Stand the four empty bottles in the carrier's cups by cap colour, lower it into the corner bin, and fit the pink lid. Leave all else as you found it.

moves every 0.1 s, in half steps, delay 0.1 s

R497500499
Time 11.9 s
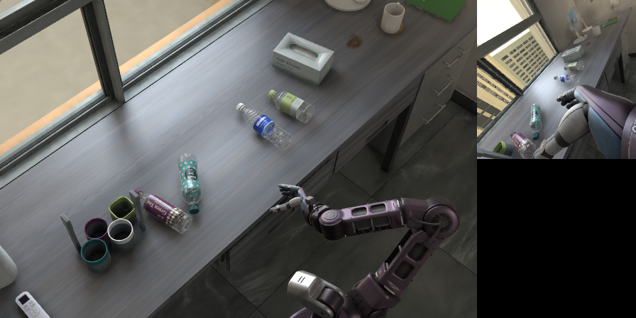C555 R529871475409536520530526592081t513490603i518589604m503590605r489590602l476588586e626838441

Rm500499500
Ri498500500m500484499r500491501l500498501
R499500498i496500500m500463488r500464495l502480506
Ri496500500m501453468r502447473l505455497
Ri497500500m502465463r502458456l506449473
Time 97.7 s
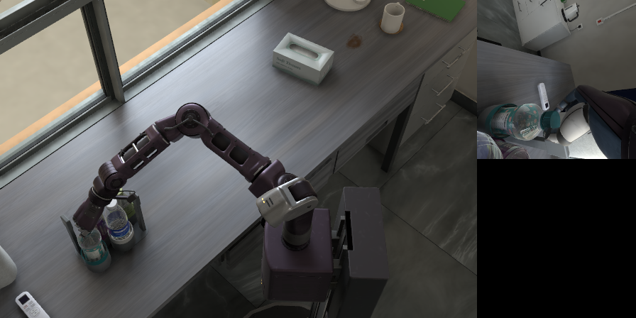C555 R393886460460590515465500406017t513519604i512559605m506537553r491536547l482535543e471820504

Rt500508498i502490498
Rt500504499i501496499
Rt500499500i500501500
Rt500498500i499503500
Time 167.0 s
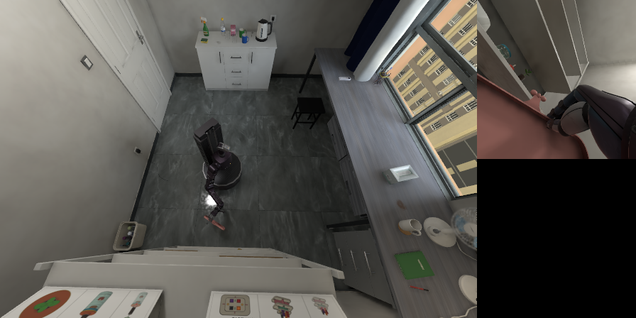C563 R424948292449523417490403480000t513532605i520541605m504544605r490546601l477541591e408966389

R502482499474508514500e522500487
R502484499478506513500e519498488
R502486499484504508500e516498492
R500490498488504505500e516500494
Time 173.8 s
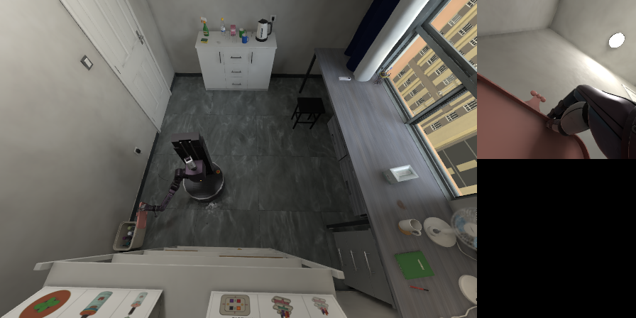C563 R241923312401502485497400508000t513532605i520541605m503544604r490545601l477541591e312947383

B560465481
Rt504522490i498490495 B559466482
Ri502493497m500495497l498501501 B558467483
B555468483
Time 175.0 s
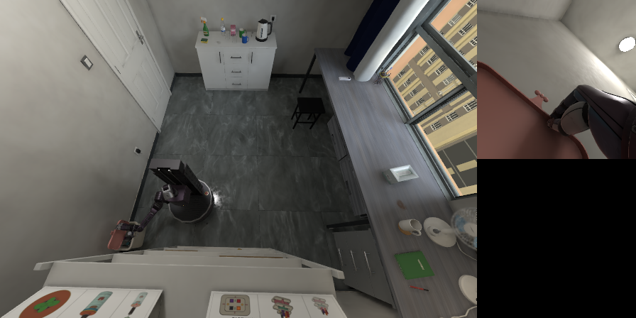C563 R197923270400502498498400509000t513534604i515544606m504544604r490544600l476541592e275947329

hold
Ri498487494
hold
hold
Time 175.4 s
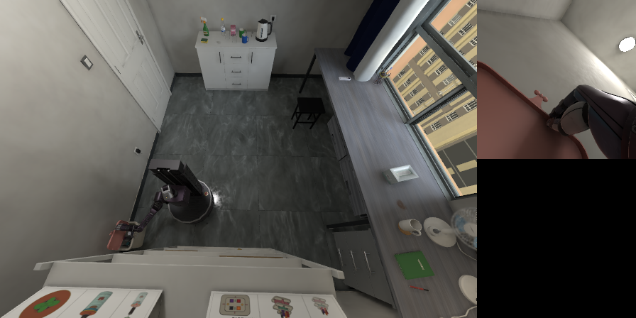C563 R197923270400502498498400509000t513534604i515544606m504544604r490544600l476540592e275947328

R500500500t503520491i502490496r500499500l499499499
R498500500
R492506498503500503500
R484512496505498503500i501488496
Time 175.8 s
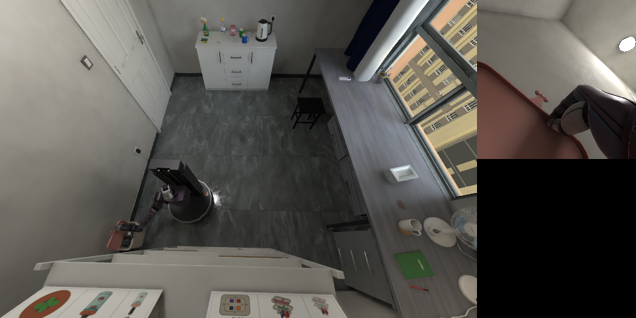C563 R196923269400502498498400509000t513534604i516544606m504544604r490544600l476541592e274946328

R475522494509498504500
R467528492511498505500
R464532489513498505500
R464530489511496505500
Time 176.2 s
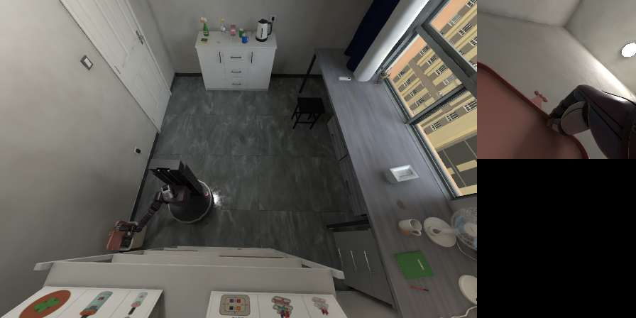C563 R192928268400499497501400503000t513534604i517544606m504544604r490544601l476541592e271944327

R471524493509498504500
R479518495507498504500
R488510497505498503500
R494504499
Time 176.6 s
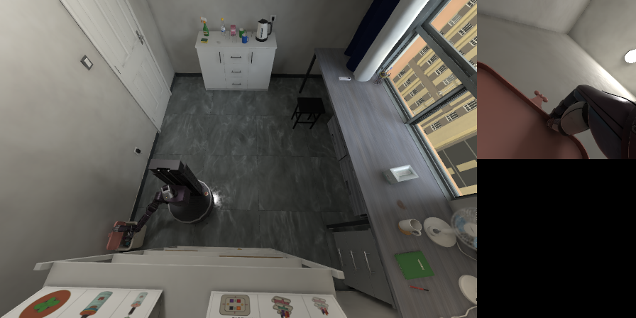C563 R185933266400495495505400495000t513534604i517544606m504544604r490544601l476541592e266941323

hold
R500498500
Rt502520492i500488495m500495498l500499500
hold
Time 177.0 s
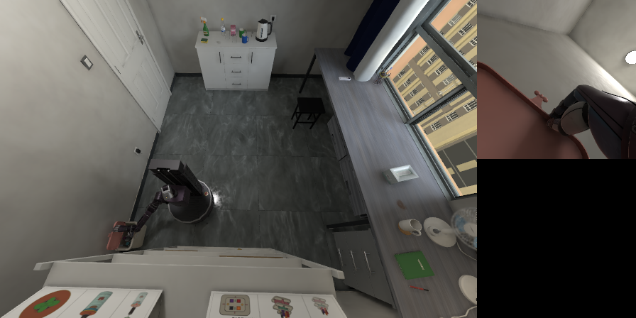C563 R185934266400495494505400495000t513534604i517544606m504544604r490544601l476541592e265940323

hold
hold
R500502500
R500510500502500500500t501520491i497488495l501498499
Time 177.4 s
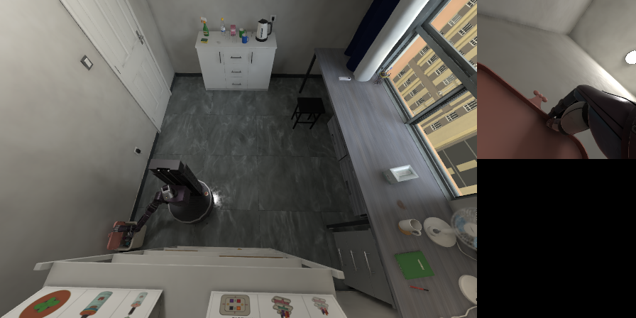C563 R185934266400495494505400495000t513533605i519543606m504544604r490544601l476541592e265940323

R500518500502498500500
R502522500
R500520500
R500514500i502488495l499500500
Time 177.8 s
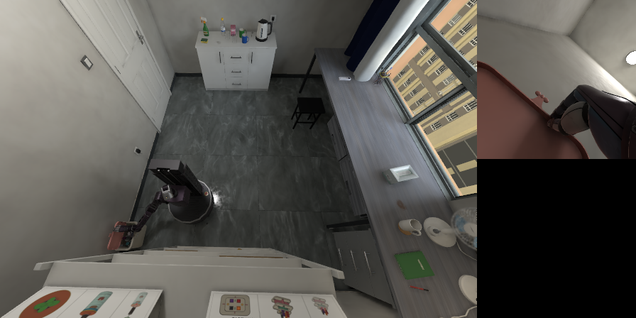C563 R185938266400495493506400494000t512534604i514544606m504544604r490544600l476540591e265940322

R500506500
R502502500
Rt501519491i500487495m500494497l501500500
hold
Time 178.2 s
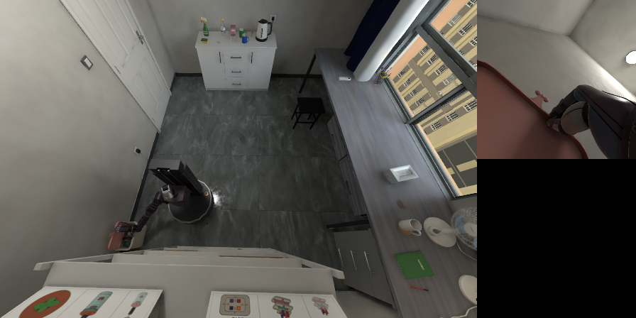C563 R185939266400495494506400494000t513534604i518544606m504544604r490544600l476540591e265939320

hold
Rt500514495i497489496m501495498
R500502498t499511496i497490496m501497498r500501500
R500504498t499508497i497492497m501498499r500501501
R500498500t500507498i498493498r500503501
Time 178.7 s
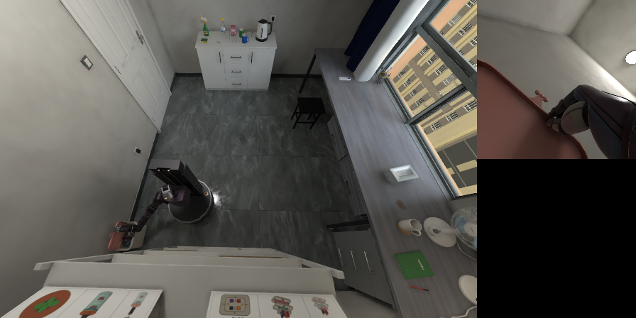C563 R185939266400495494506400494000t513534605i519544606m504544604r490544600l477540591e265939320

hold
Ri499494498
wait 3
R502500500t500506498i500495498m499499500r500501500
R504500499t500505498
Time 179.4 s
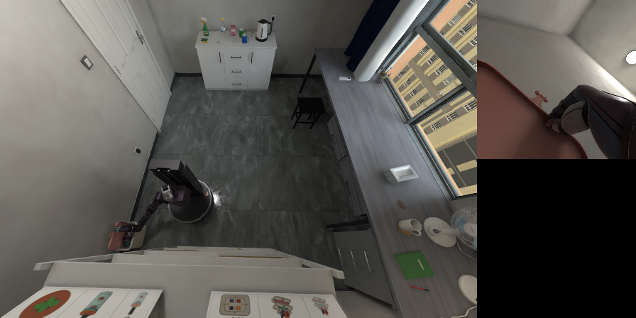C563 R185939266400495493505400494000t513533605i517544606m504544604r490547601l477540591e265939320

R506500500t500504499
R510498500m500499500r500501501
R516500500t499503499i500495499
R523500500e516514508
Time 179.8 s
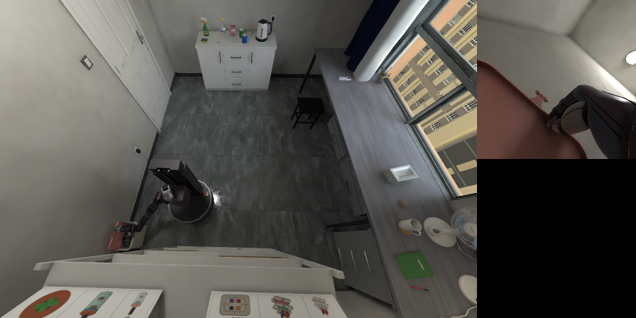C563 R186939266400495493505400494000t513532605i517544606m503544605r490549602l477540591e266940321

R527502500i500496499e525518508
R531502501t500504499i500497499r500499500e527518509
R531506500e522516510
R529506499e518512509
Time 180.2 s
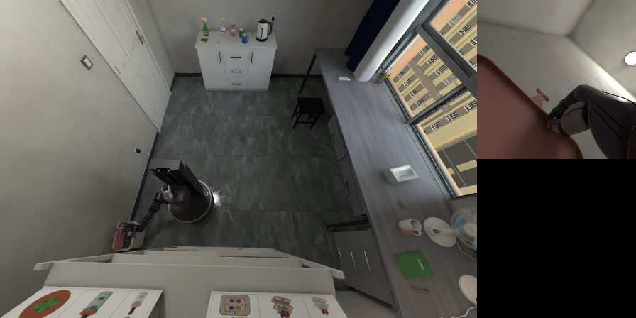C563 R191940266400495493505400494000t513532605i518544606m503544605r490548602l477540591e270943323

R527508500e519512507
R525508500e519512505
R521508499e518510500
R515506500e517508498
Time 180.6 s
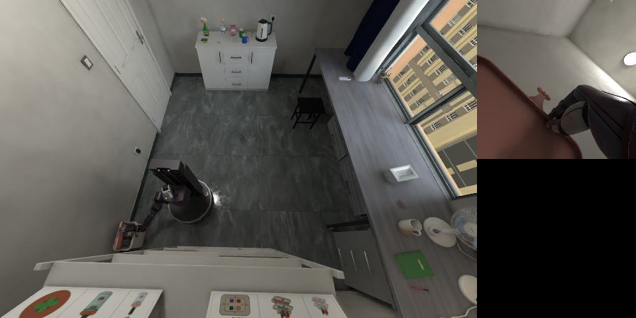C563 R196941266400495493505400494000t513532605i518544606m503544605r490548602l477540591e274946325

hold
hold
hold
R500500500
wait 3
Rt500503499i500498499
Rt500501500i500499500
Rt500498500i500502501m500502500r500502500l500502500
Rt500496500i500505501m500504500r500504500l499504500
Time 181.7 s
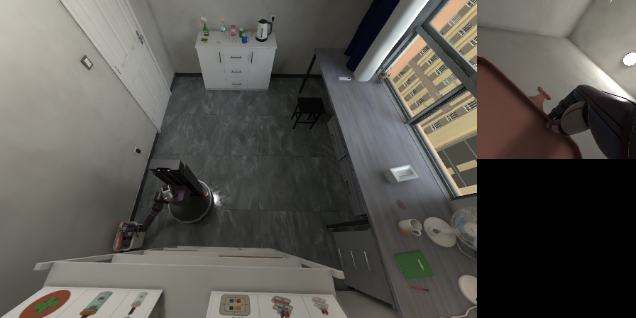C563 R198942266400495493506400494000t513531605i518544606m503544605r490548602l477540591e276947325

Rt500492499i500510500m500508500r500508500l500509500
Rt500487499i500520498m500515500r500515500l499518501
Rt500490499i499517497r500509500
Rt500494500i500508499l500509500
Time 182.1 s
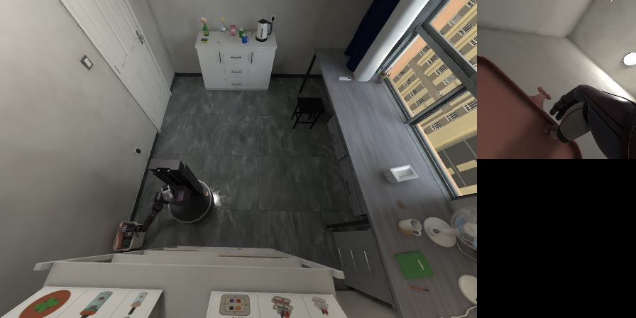C563 R198942266400495493505400494023t513521605i518558606m503556605r490560603l476554592e276947325

Rm500502500l501506499
Ri500498501
R502498500499502498500i500498500
R501498502495506488500l500501500
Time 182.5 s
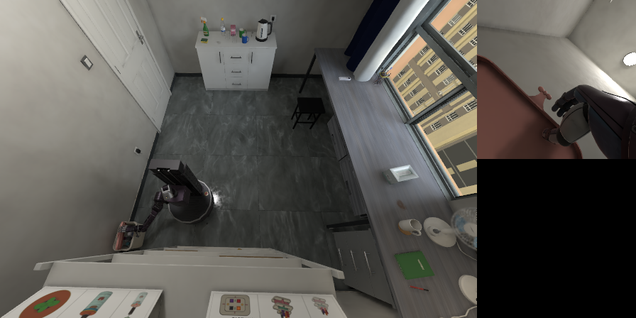C563 R198942266400495494505400494031t513517605i518562606m503561605r490561602l477562591e276947325

R501496504493508478500
R501496504493510469500
R499496504494508466500
R499498504495504462500
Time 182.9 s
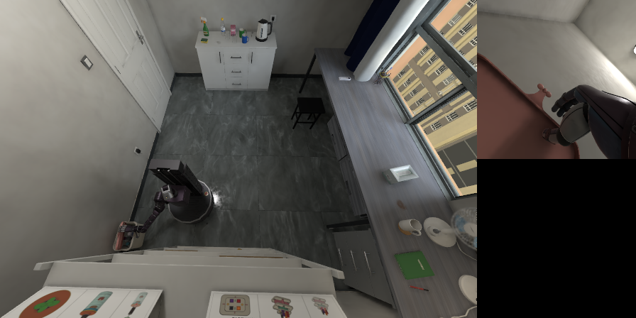C563 R198942267401511499489401498031t513517605i518561605m503560605r490561602l477563592e281949324

R497500503498502460500
R498500501500500461500
R498500501500500461500e527504482
R498500501500500461500e506500491
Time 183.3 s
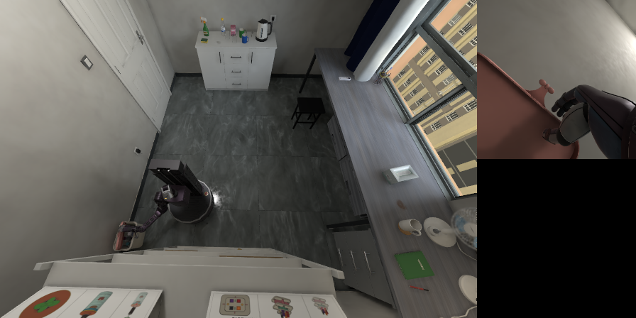C563 R197943268408538500462408500031t513517605i518561605m503560605r490561602l477563592e288951322

R502504500501500463500e497498497
R514510501501500469500
R529518501501500478500e508504510
R541524502501500488500e506508526
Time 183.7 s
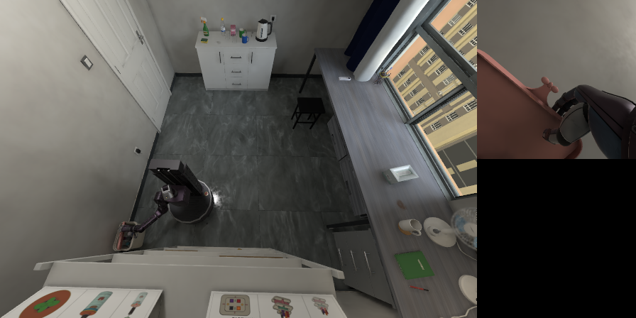C563 R199945268419559500441419500031t513517605i518561605m503560605r490561602l477563592e290951321

R545528503e504508534
R545530501499500504500t500501500e504506534
R545532501500500508500e500504533
R543536500499500512500e501504529
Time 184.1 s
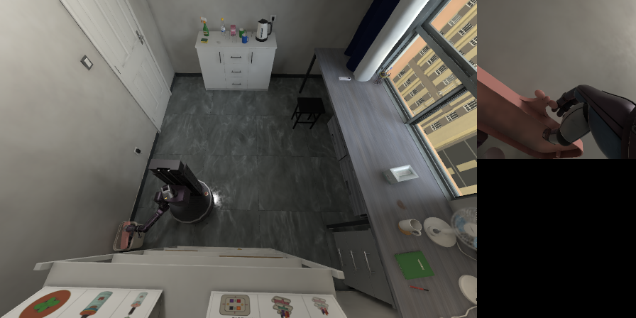C563 R208951268420560500440420500031t513517605i518561605m503560605r490561602l477563592e291953327

R539538501499500512500
R535540500501500513500
R529538499501500511500
R523536500500500508500t500501499
